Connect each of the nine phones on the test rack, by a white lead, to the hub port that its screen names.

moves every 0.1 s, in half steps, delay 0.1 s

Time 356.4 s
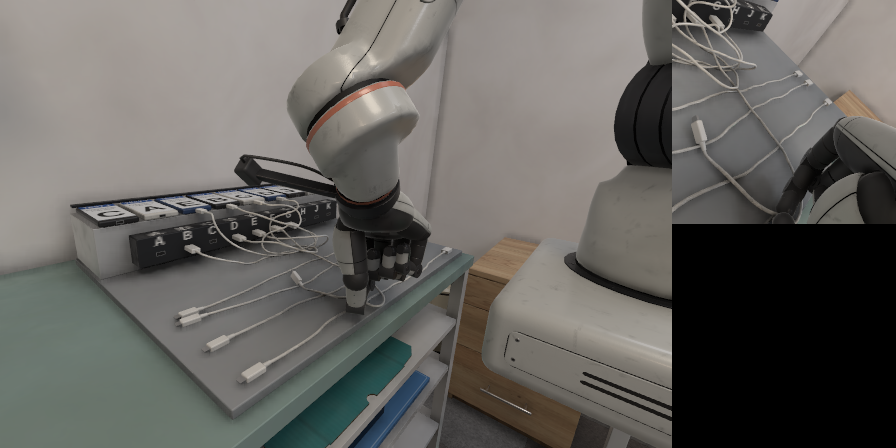C516 R513558355504600506536493593000t525558655i527574657m509564589r486561579l469559572e556408327

Rt500490501i499511500m500498511r500497511l501498508
Rt500489501i498513501r500498507l501497510
Rt500488501i498512501m500500504
Rt500496499i499504500m500500503r500500503
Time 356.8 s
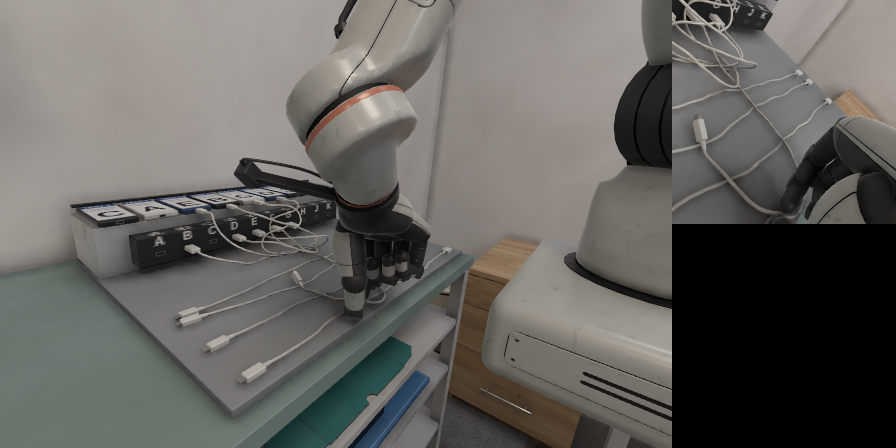C516 R513558355504600506537493593004t524549655i525585657m509562600r486557589l470556582e556408327

Rt500499500m500500503
Rt500501500i500498500m500500503r500500503
Rt500501500m499500503r500500503
Rm499500503
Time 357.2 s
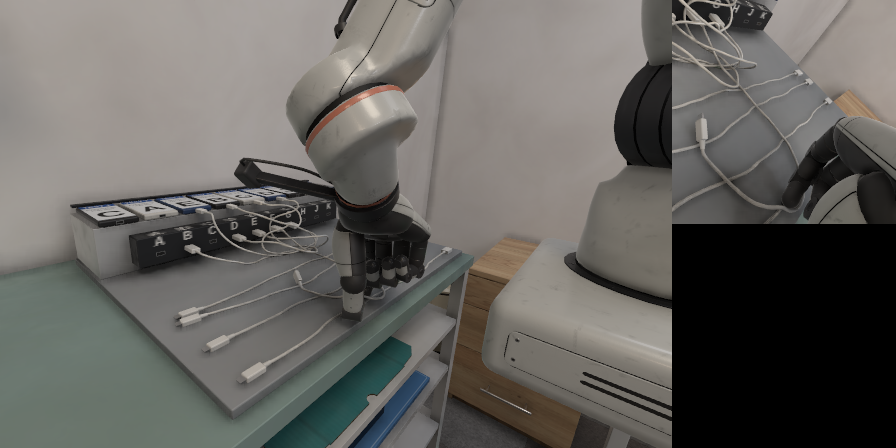C516 R513558355504600506537493593007t524546655i525587657m509561603r486557592l470555584e556408327

hold
R501498501
R501490501
R501484501
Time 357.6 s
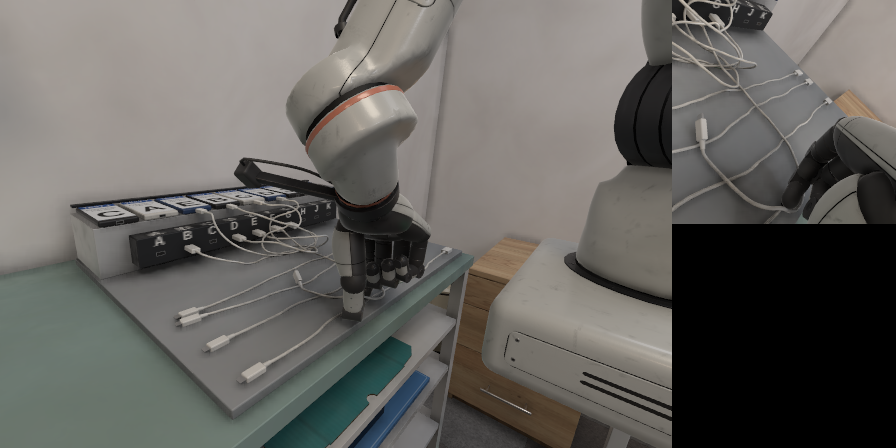C516 R513558355504600506537493593006t524547654i525587657m509561605r486557594l470555584e557408327

hold
R503496500
hold
hold
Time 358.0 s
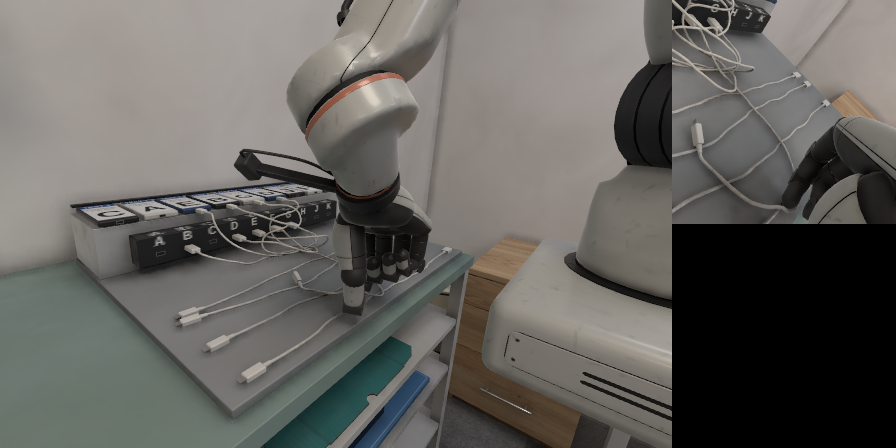C516 R513556355504600505537493593006t524547654i525587657m509561605r486557594l470555584e558407327

hold
R501478501
R501458501
R501450501
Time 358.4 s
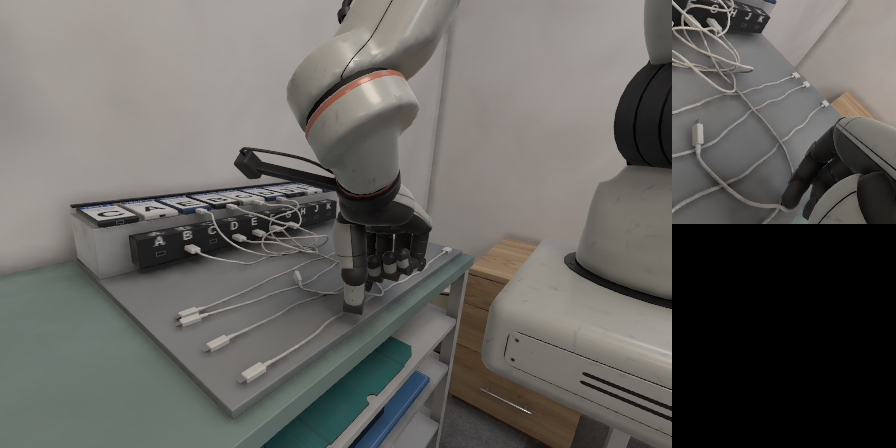C516 R513553355504600505537494593006t524547654i525587657m509561605r486557594l470555584e562406328

R501456501
R500474500
R501492501
hold
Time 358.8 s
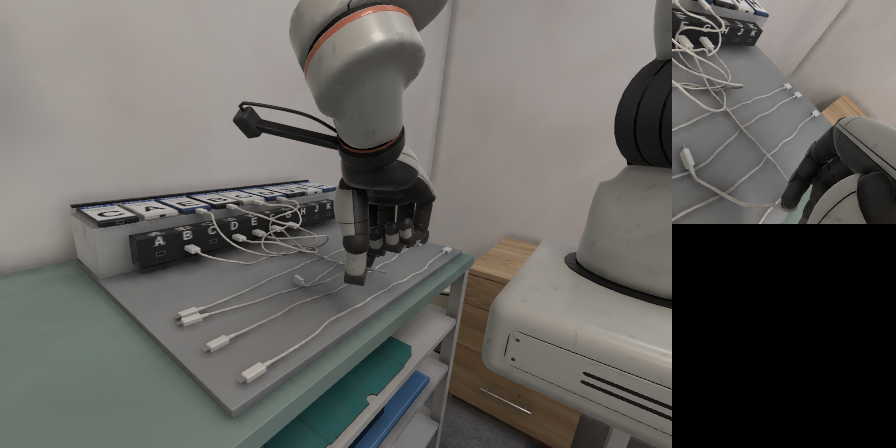C516 R513546355504600505537494593006t524547654i525587657m509561605r486557594l470555584e568404329

hold
hold
hold
hold
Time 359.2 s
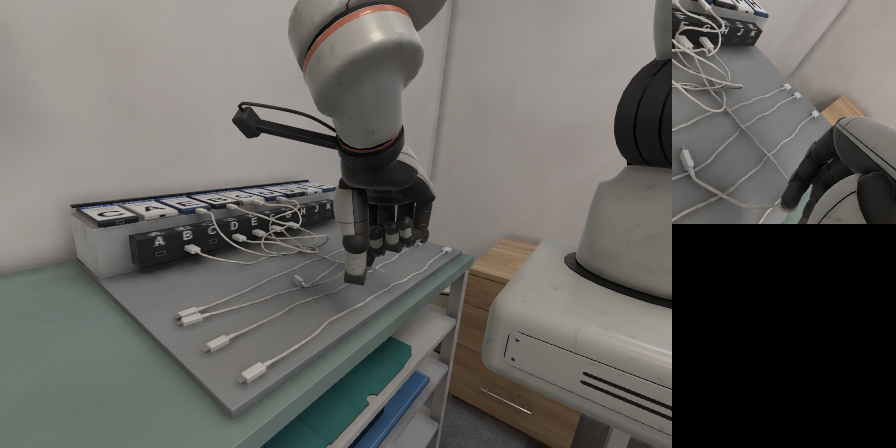C516 R513546355504600505537493593006t524547654i525587657m509561605r486557594l470555584e568404329

R496500504500504500500
R487502507501510499500t500503499i500497499m500501499r500500499l500500499
R477506511501520499500t500502500i500498500m500501501r499500500l500500501
R470510515503528500500t500502499i500497499m500501500r500500499l500500499
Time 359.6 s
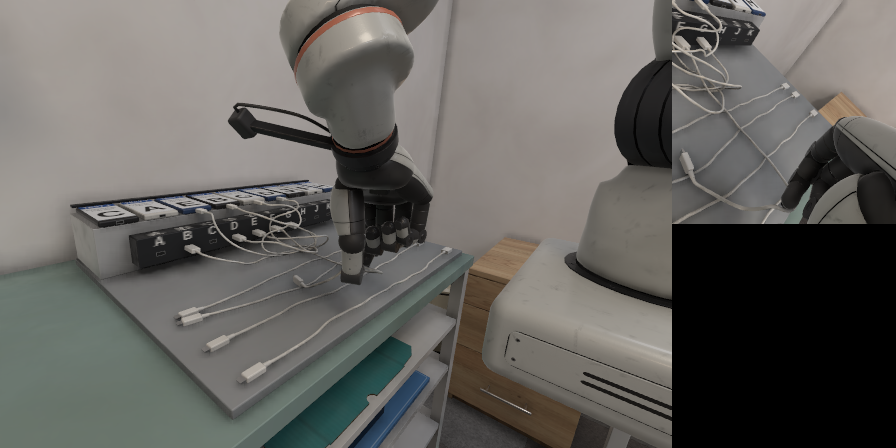C516 R511546355504600506540493591006t524547654i525587657m509561605r486557594l470555584e565405329

R464510517504532499500t501506498i501493497m500500496r500501496l501501497
R461510520503534497500t500499500i500499499m500500501r500500501l501500500
R460512518501532499500t500502500i500497499m500500499r500500499l501500499
R463512519503532500500t499497502i499502502m500500503r500500503l500500502
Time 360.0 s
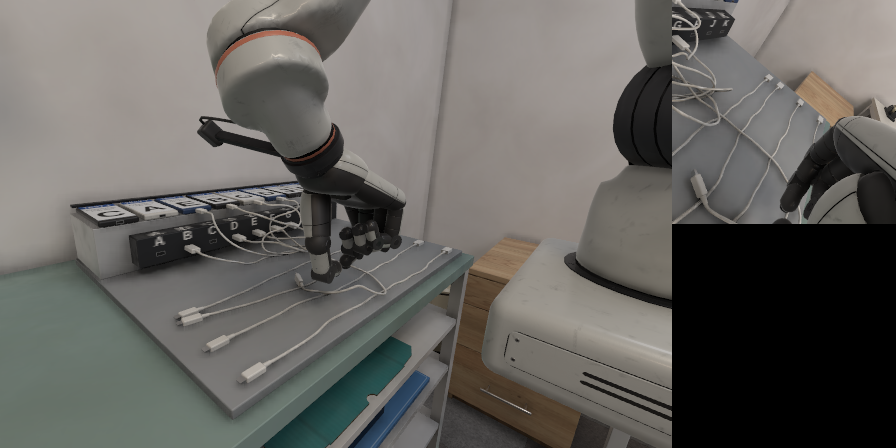C516 R504548359507599507560490579000t525552653i526582655m509561602r486558591l470556582e551410330

R463510519503532500500t500499501r500500501l500500501
R465508519501530499500
R477506513501522499500m500501501
R486504508500514500500
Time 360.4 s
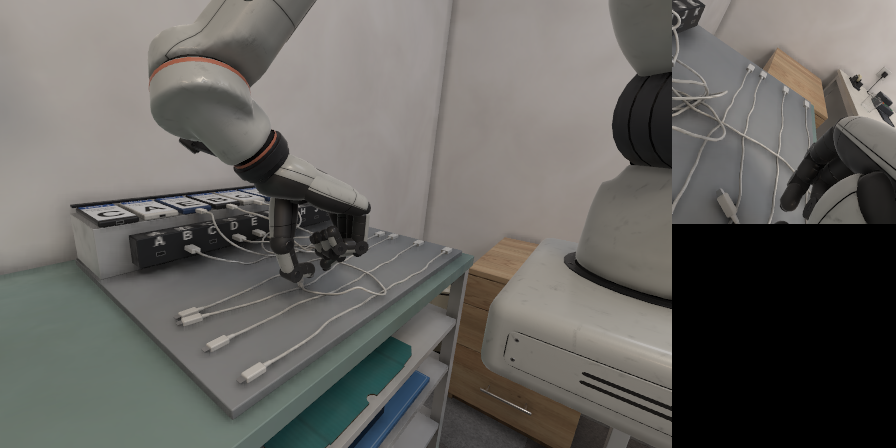C516 R495551363511599506579488560002t524549654i525585657m509561605r486557594l470555584e537419334

R494502503501506501500
hold
hold
hold
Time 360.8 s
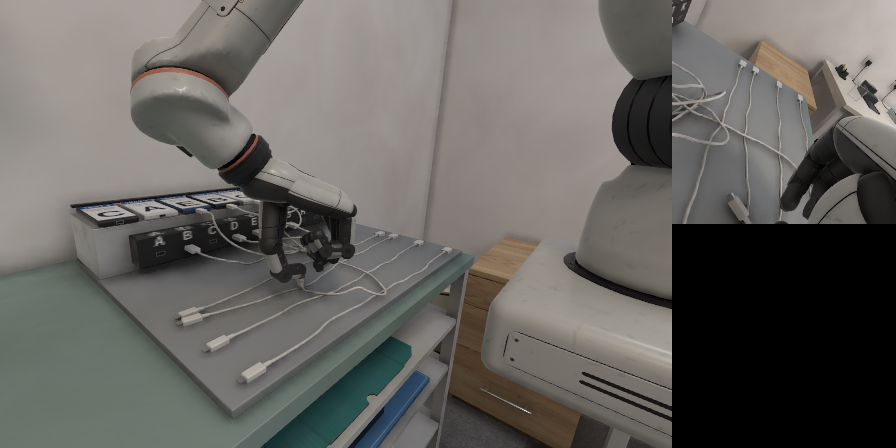C516 R493551364511599507581487557003t525549654i525585657m509562605r486557594l470555584e536420334

R501498501
R501500501
R496508507500502500500
R491520511500504500500
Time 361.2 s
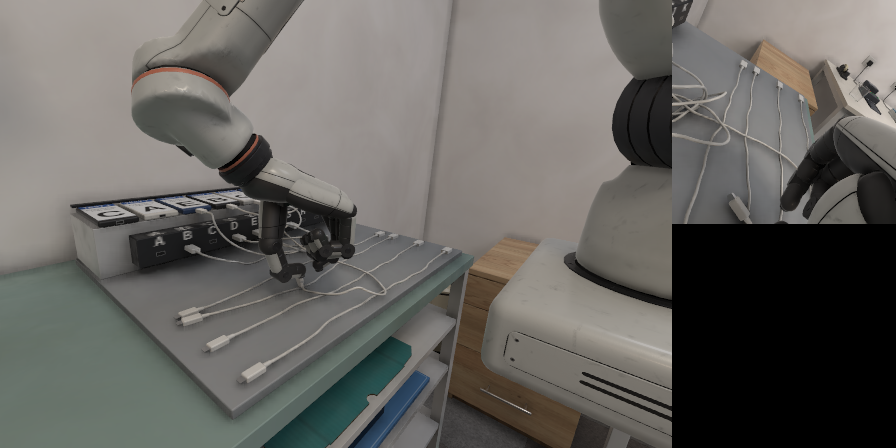C516 R493552364511599507581487557003t525549654i525585657m509562605r486557594l470555584e536420334

R485530514500506500500
R488534514
R493530510499502501500
R498524504
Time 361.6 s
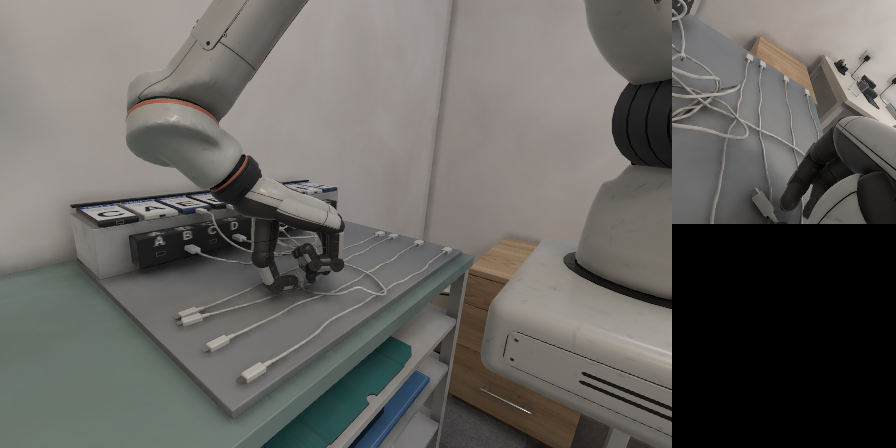C516 R490559367512599506583487554003t525549654i525585657m509562605r486557594l470555584e529426336

R500516500
R503514500
R504514502t501497504
Rt501498504i501497500
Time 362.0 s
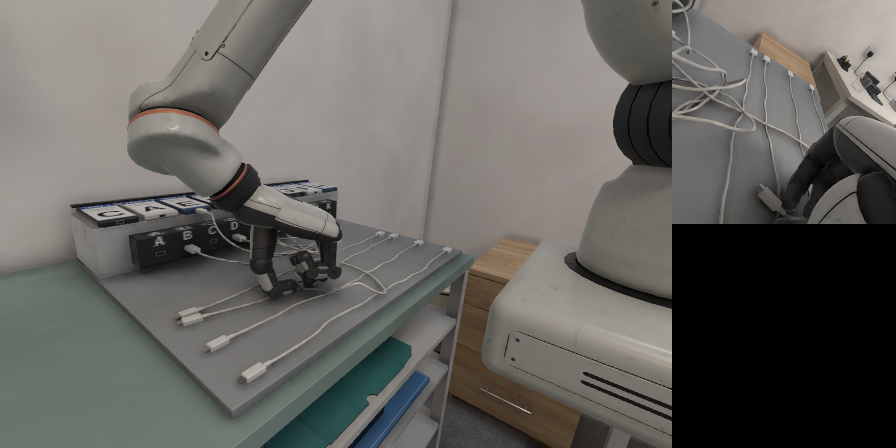C516 R489560367510599506583488554000t524552651i525585657m509562605r486557594l470555584e529426336

Rt501501503i501495500
hold
Rt500496503i500495500
Ri500494500
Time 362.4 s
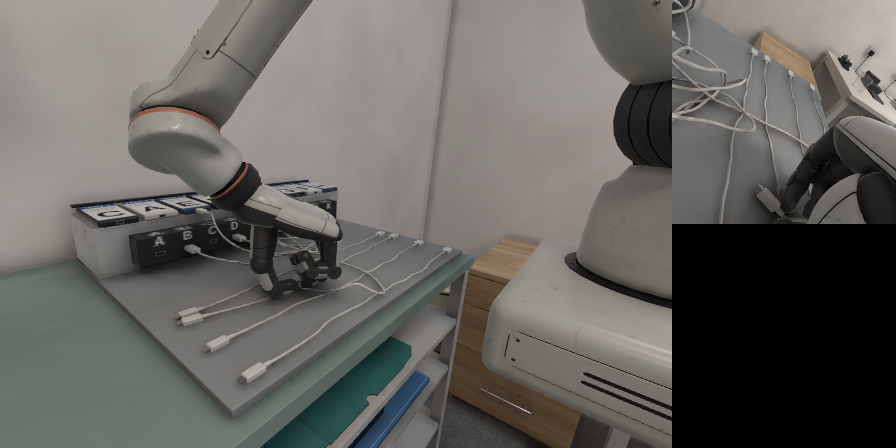C516 R489560367510599506583489554000t524552652i526582657m509562605r486557594l470555584e529426336

hold
Ri501494500
Ri501494499
hold
R503514500t501498502i501494499
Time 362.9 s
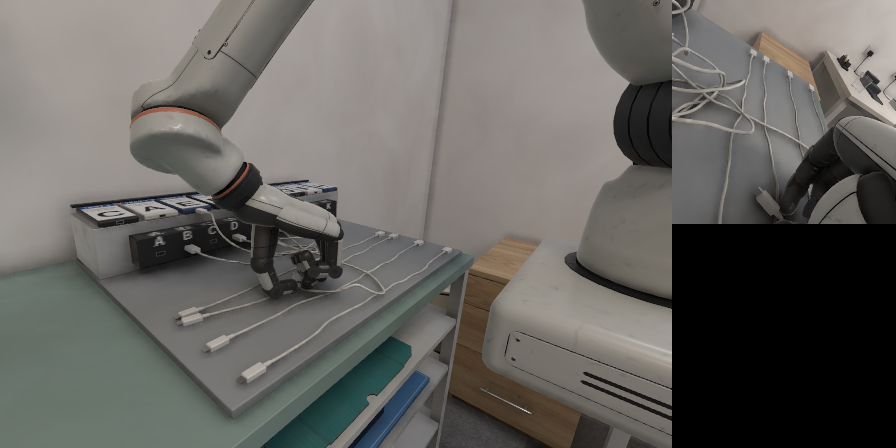C516 R490560367510599506584488554000t524550652i526580658m509562605r486557594l470555584e529426336

Ri501494499
hold
Ri500494499
hold
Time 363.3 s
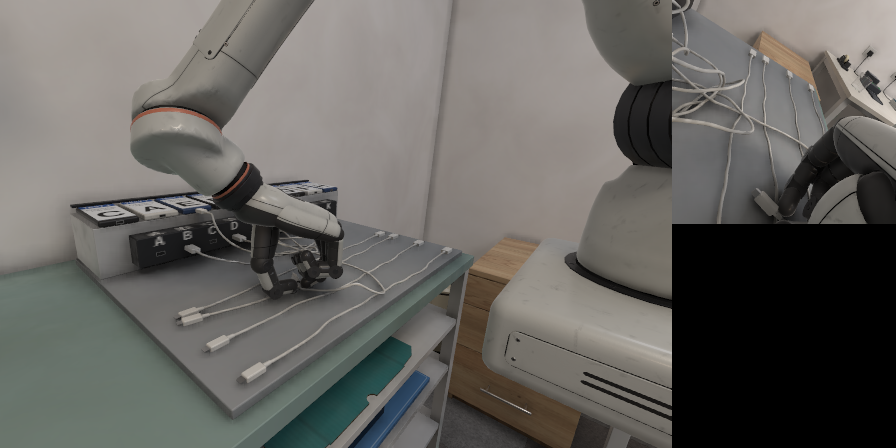C516 R490560367510599506584488554000t524549652i526578657m509562605r486557594l470555584e529426336

hold
Ri501494499
hold
hold
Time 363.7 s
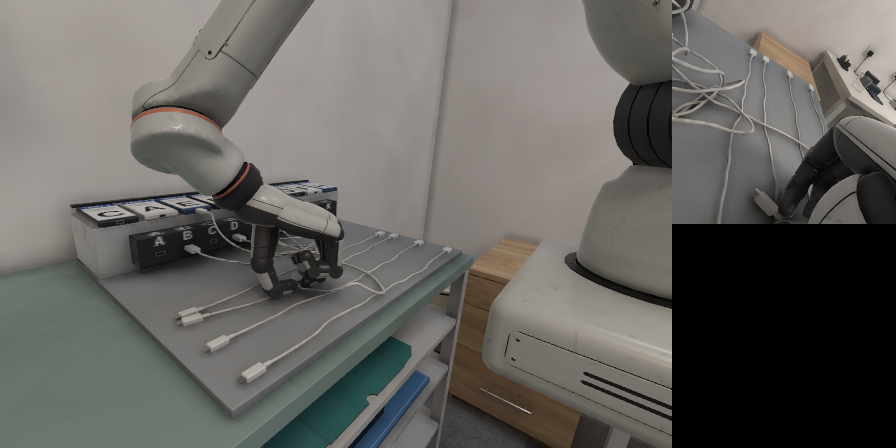C516 R490560367510599506584488554000t524549652i526577657m509562605r486557594l470555584e529426336

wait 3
Rt501505500i501493496m500500499r500500498l500500499
Rt502512497i503486492m500500495r500500496l501500496
Rt503518493i504481488r500500496
Rm500500495r500500496l501501496
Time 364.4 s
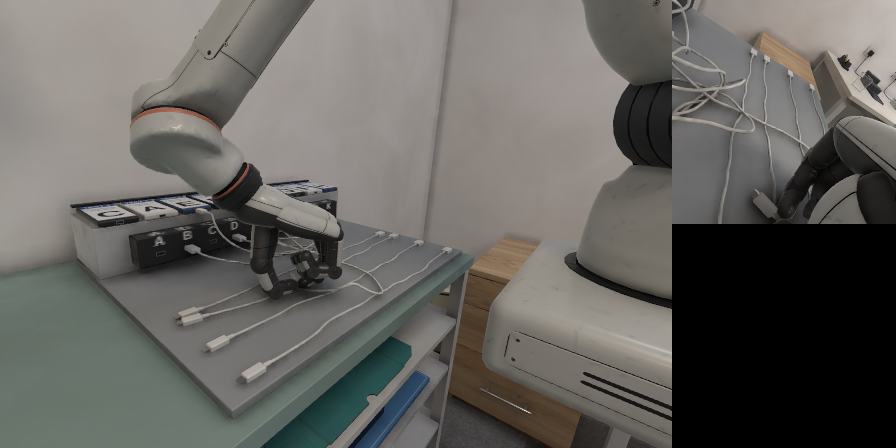C516 R489560367510599506583489554000t524552651i528572655m509562602r486557591l470555582e529426336

Rt503515495i502486491m500500496r500500496l501501496
Rt503515495m500500496r500500496
Rm500500496r500501496l501501497
Rt503516495i503485491m500500496r500501496l500501497
